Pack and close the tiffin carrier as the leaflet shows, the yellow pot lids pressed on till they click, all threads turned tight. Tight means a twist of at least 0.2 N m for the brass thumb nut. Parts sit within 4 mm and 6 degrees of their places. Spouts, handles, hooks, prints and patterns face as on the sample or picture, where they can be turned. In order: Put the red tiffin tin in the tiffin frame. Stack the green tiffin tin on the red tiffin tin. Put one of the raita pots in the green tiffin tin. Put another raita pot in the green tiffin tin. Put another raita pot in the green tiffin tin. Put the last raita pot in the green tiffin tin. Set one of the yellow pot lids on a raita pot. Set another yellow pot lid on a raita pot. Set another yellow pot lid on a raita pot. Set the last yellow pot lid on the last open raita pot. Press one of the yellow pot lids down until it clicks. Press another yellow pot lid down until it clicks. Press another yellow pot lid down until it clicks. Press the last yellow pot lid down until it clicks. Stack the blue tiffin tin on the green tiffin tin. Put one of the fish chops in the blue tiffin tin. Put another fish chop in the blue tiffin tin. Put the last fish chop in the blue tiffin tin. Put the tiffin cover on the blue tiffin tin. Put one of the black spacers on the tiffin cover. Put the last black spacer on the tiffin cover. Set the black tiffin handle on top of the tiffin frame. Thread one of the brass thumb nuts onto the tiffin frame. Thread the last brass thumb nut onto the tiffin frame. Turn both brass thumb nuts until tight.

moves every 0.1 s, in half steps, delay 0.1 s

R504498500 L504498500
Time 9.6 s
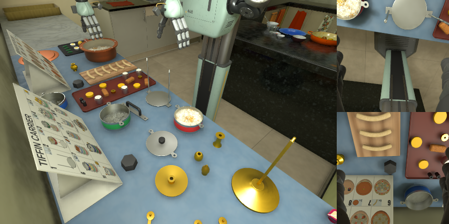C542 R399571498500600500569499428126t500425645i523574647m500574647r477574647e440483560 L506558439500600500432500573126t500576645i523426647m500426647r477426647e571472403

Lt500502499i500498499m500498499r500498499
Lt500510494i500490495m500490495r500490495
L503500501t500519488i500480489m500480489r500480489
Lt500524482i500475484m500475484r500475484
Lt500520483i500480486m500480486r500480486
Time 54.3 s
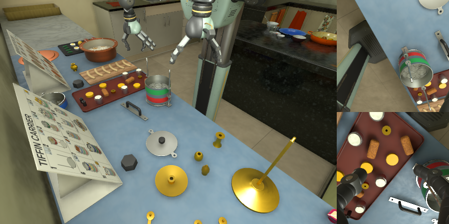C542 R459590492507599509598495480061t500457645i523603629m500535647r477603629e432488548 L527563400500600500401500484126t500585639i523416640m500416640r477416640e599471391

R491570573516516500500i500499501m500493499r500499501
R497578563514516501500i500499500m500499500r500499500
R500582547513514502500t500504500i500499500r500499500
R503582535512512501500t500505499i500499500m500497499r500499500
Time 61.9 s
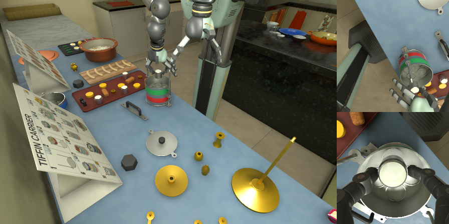C542 R492606455500597526600500498036t500472645i523591638m500526647r477591638e457496489 L528563400500600500401500484126t500586639i523416640m500416640r477416640e599471390

R498546505
R500540504
R501528502
R502518504
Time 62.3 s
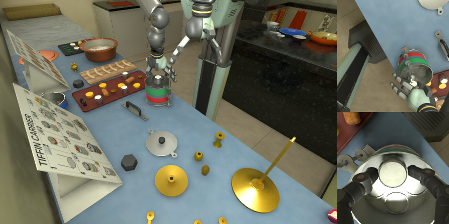C542 R492615456500597526600500498036t500472645i523591638m500526647r477591638e458502487 L528563400500600500401500484126t500586639i523416640m500416640r477416640e599471390

R500510504
R499504503
hold
hold
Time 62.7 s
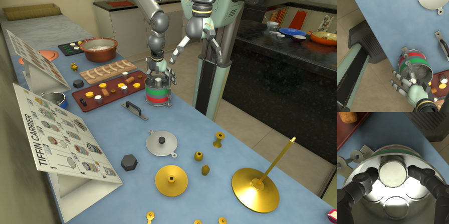C542 R492618456500597526600500498036t500472645i523591638m500526647r477591638e458505486 L528563400500600500401500484126t500585639i523416640m500416640r477416640e599471390

Rt500503500m500495499
Rt500501500m500498500
Rt500499500m500501500
hold
Rt500499500m500501500
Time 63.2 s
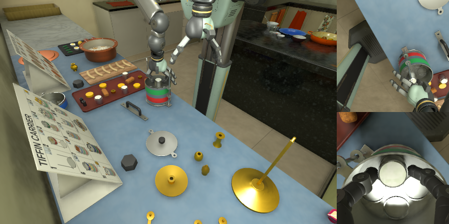C542 R492618455500597526600500498037t500472645i523591638m500527647r477591638e458505486 L528563400500600500401500484126t500586639i523416640m500416640r477416640e599471390

Rt500499500m500501500
Rt500497500m500503500
hold
Ri500504498r500504498
Ri500507496r500507496
R500500504
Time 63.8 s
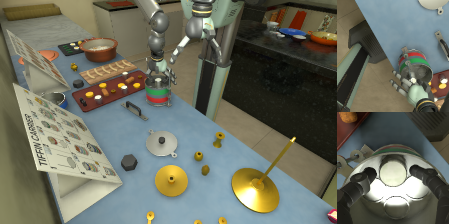C542 R492618455500597526600500498044t500469645i523593636m500530647r477594636e458505486 L528563400500600500401500484126t500586639i523416640m500416640r477416640e599471390

hold
Ri500501499r500503497
Ri500502498
Rr500503497
R501496502r500503498
R501490502i500502498r500502498
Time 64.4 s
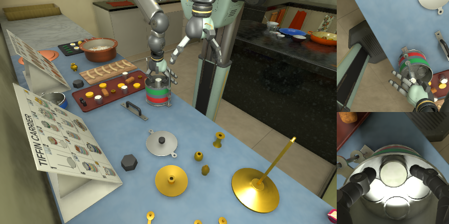C542 R492619456500597526600500498044t500468645i523597634m500530647r477596635e458505487 L528563400500600500401500484126t500585639i523416640m500416640r477416640e599471390

R499480503i500503498r500503497
R499462503i500504497r500503497
R496444500500502500500r500504496
R484428491498512501500i500504496r500504497e495452516
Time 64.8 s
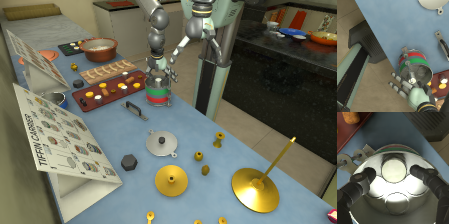C542 R492614455500597526600500498044t500468645i523598633m500530647r477598633e457502487 L528563400500600500401500484126t500586639i523416640m500416640r477416640e599471390

R466420482498520501500e492450523
R444426475499526498500i500504496r500502499e485460528
R424444472499528498500i500502498
R407468479498530501500
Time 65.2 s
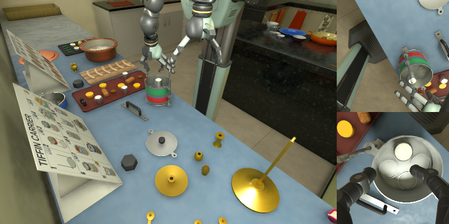C542 R484598451503597525599500485044t500468645i523598633m500530647r477603629e455492493 L528563400500600500401500484126t500585639i523416640m500416640r477416640e599471391

R400488490498530501500
R397510507500530500500r500501499
R402530520500530500500i500502498
R412548535500530500500
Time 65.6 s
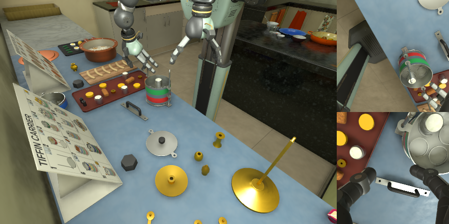C542 R463595448509597523593500463044t500468645i523597634m500530647r477602630e449492499 L528563400500600500401500484126t500585639i523416640m500416640r477416640e599471391

R423560543501530502500e469540528
R439572544501530502500
R456576537500528500500r500502498
R472574528502520499500
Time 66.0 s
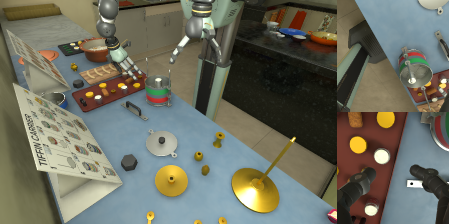C542 R446608456514597521582500442044t500468645i523596635m500530647r477601631e442501506 L527563400500600500401500484126t500585639i523416640m500416640r477416640e599471390

R485560519500512500500
R496542509
R500524504
R502510504
